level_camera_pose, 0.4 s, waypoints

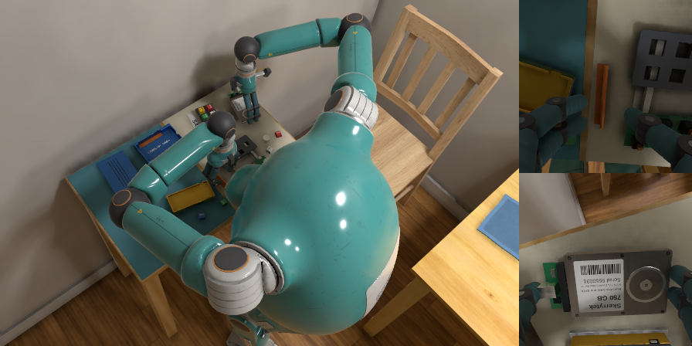R 31 1209 968, 0 100 1, 45 1 -89, 122, tips 0 -70 146, 12 69 147, -12 69 147. L -24 1201 702, 1 100 0, 73 -1 68, 35, tips 0 27 145, 12 -25 147, -12 -25 147. Base. Camera 1249, 6 86 51, 100 -7 0
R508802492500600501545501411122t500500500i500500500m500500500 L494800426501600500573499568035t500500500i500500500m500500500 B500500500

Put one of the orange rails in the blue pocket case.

R508802492500600499545500411107t500510503i500492502m500493502 L493805426502600501573498568022t500493500i500507500m500507500
